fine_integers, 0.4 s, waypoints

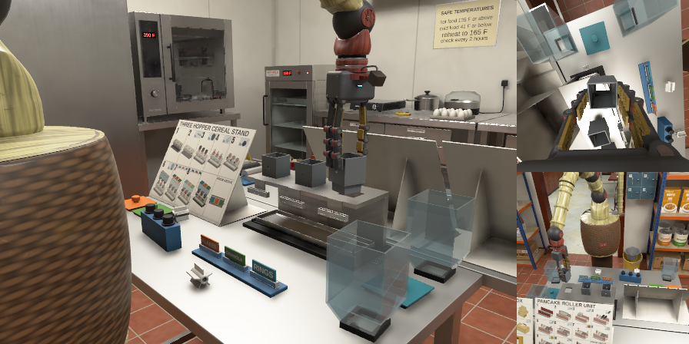R 605 -298 251, -1 0 -100, -86 51 1, 55. Base. Camera -208 -598 435, 81 53 -24, 54 -84 -2
60519,-29800,25148,15436,-27246,-174,5529,0,0,0

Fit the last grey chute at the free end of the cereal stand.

67070,-28611,23729,18912,-25098,-123,4602,1,-7,0
